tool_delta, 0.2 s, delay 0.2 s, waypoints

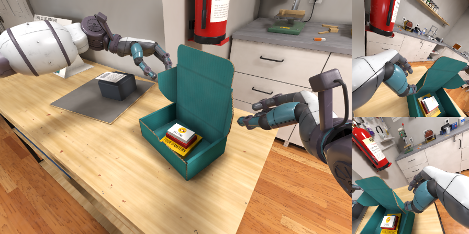R 169 262 332, -54 57 62, 75 0 66, 40, tips 22 28 154, 30 88 154, 6 88 154. L -63 265 591, 53 57 -62, -76 -1 -65, 41, tips 22 -27 153, 30 -89 154, 6 -88 154. Base. Camera 441, -2 62 79, 100 3 0

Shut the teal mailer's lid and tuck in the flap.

R500497501498500502500t500499500i500499500 L503491503498499502499t500500500i500500500 B500500500
